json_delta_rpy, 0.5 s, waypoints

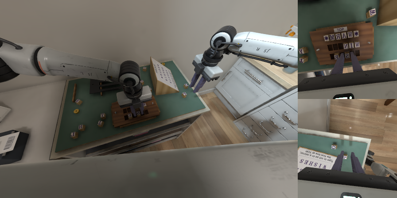R 478 -283 88, 0 0 -100, -98 -21 0, 29. L 373 31 46, 0 -1 -100, 22 -98 1, 26. Base. Head -5 56. Camera 141 -6 511, 56 -4 -83, -8 -100 0

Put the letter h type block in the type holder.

{"right": {"position": {"x": 0.5, "y": 1.4, "z": 76.9}, "grip": 0.21}, "left": {"position": {"x": -11.1, "y": 95.0, "z": 45.0}, "rotation": {"roll": 0.4, "pitch": -0.3, "yaw": 28.8}, "grip": 0.23}}
